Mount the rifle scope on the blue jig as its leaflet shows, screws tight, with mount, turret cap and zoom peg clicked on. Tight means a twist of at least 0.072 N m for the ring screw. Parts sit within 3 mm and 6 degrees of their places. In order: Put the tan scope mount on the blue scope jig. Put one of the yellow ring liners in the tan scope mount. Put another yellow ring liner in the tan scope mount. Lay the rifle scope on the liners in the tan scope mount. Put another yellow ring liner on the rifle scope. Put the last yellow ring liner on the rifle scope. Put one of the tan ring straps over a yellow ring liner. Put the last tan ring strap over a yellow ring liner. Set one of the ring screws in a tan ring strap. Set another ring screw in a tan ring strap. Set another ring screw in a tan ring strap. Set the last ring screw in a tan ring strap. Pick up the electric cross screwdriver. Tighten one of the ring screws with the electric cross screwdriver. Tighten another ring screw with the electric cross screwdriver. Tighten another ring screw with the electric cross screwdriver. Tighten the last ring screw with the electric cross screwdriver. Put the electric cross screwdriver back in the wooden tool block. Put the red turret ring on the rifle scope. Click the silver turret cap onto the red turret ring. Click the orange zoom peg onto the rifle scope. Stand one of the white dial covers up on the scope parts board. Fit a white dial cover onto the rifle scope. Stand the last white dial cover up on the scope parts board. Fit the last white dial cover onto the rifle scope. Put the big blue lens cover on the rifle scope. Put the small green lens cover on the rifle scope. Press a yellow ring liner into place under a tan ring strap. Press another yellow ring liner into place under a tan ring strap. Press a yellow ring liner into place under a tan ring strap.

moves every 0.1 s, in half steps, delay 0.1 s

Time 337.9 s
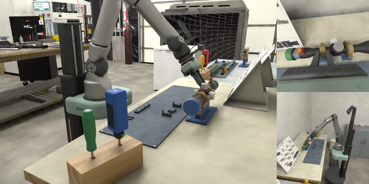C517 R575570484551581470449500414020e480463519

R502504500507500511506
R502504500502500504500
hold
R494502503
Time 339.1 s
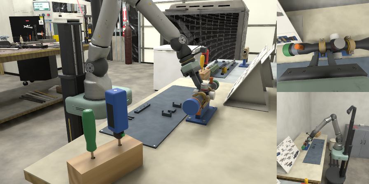C517 R573573486543586474449500414026e480464515

R509472495504500504500
R513466493503500506500
R506482497
R502496500
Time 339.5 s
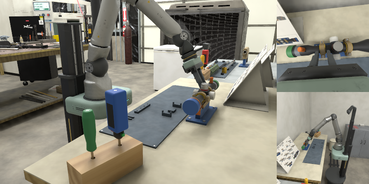C517 R574568485541588475449500414026e479463513

hold
hold
R496490504
R489480505
R490472501
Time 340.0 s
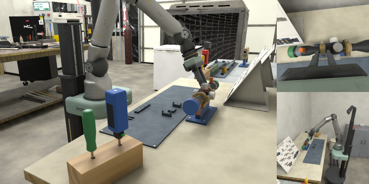C517 R574568485540588476449500414026e478463514

R491468491502500502500
R483462468503500506500
R473460443505500509500
R467480423507500513500
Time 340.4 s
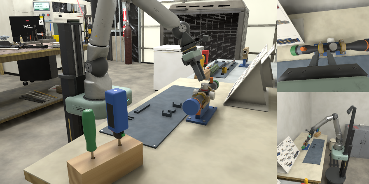C517 R571560482539589477449500414026e473461515

R466504415509500515500
R472530431507500511500
R482546458503500506500
R492546481
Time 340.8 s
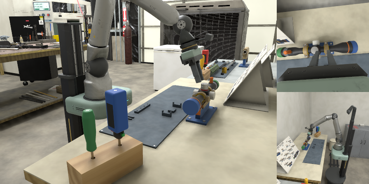C517 R564560466531593482449500414026e472463508

R499534494
R498518500500500500500
hold
R500500500
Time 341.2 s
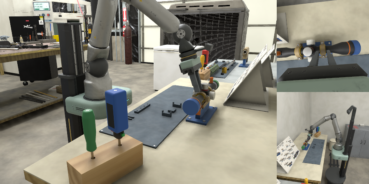C517 R563567464529594482449500414026e475464504

hold
R502502500
R502510498
R504516496
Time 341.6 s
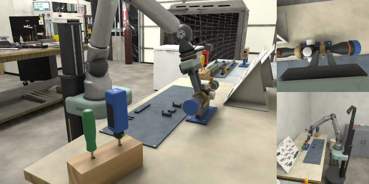C517 R563568464529594482449500414026e475464504

R504514498
R504506498500500500473
hold
hold
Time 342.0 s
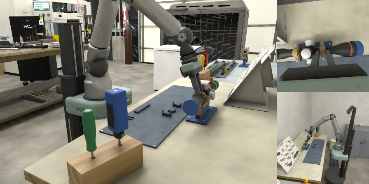C517 R564570463529594483449500414020e477465503

hold
hold
R500500500497500494500
R500500500493500487500
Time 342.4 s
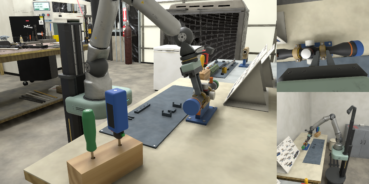C517 R564570463529594483449500414020e477465503

R498500500488500481500
R498502500486500477500
R498502500488500479500
R498500502491500485500
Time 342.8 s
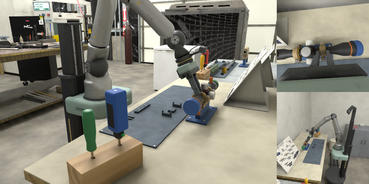C517 R563570463542587475449500414020e474463507

R500500500495500491500
R500500500500500500500
R502500498509500515500
R504498496516500528500
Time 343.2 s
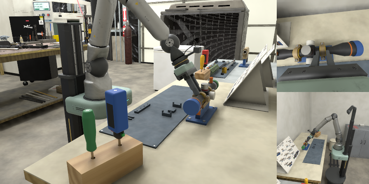C517 R563570463547584472449500414020e473462510

R504498498517500530500
R504500498514500523510
R502500500507500513506
hold
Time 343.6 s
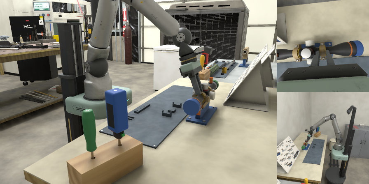C517 R564570463530594482449500414020e477465503

hold
R498502502
R483510509500506500500
R472516518500510500500
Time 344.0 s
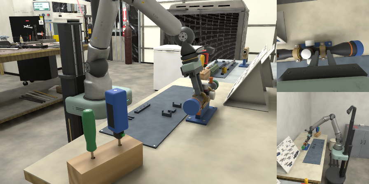C517 R564570463528594483449499414026e477465503

R483512512500508500500
R500508500
hold
hold
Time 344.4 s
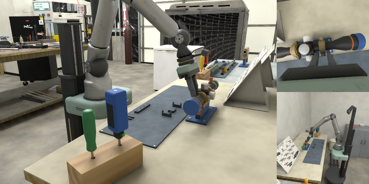C517 R560573465527594481445500417026e477465505

R500500500
R498496500500498500500
R509480495500494498500
R519466488498490498500
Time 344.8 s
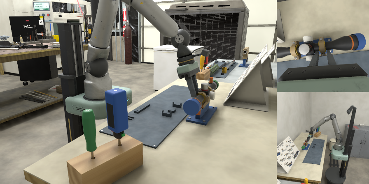C517 R560572465527594482445500416026e476464505

R515474489498492498500
hold
hold
hold
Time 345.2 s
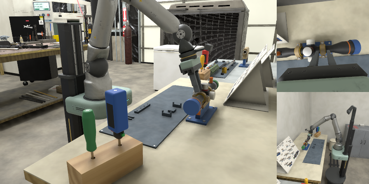C517 R563567464530594483449500414026e475464504

R498490502
R494478503
R493472505
R495470508500500498500
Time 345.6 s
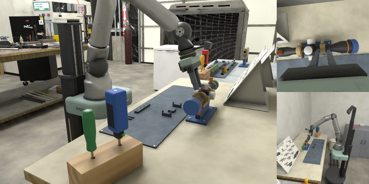C517 R562564464530594482449500414026e474464505

R494464522497500492500
R491458537491500485540
R485462555486500479540
R484472561484500474540
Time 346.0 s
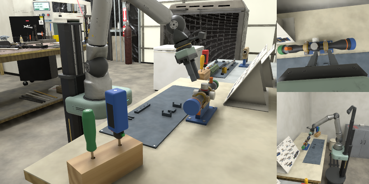C517 R561557469535591479449500414034e467460513

R487480553488500479540
R493490535493500487535
R498496518497500494500
hold
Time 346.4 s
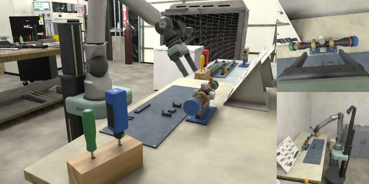C517 R558553480549582471449500414109e458458526

hold
hold
hold
R518504504502500502500
R537510509503500506460
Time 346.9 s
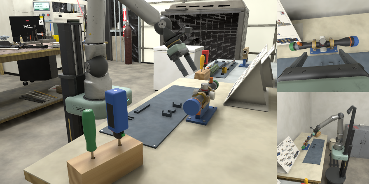C517 R558552480549582471449500414109e457458526

R559522515507500511460
R568532520507500513460
R557548515505500511460
R535556509503500506469
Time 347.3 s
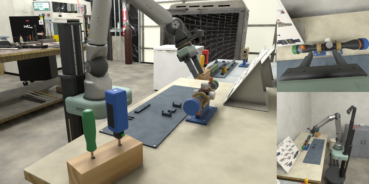C517 R570557483543587474449500414058e469460517

R514548505
R504536502
R500518500
hold
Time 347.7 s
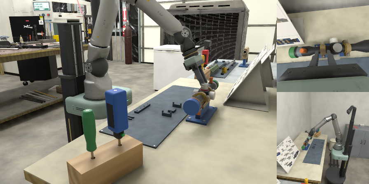C517 R574567485541588476449500414027e478463512

hold
hold
R504504496507500511500
R507506495512500519500e520516458
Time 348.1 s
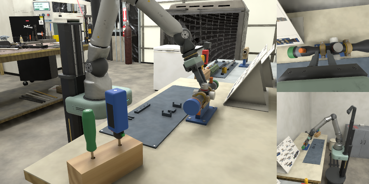C517 R574568485540589476449500414027e478463512

R509508495512500519500
R504508498509500513500
R504508502503500506500
R502506498
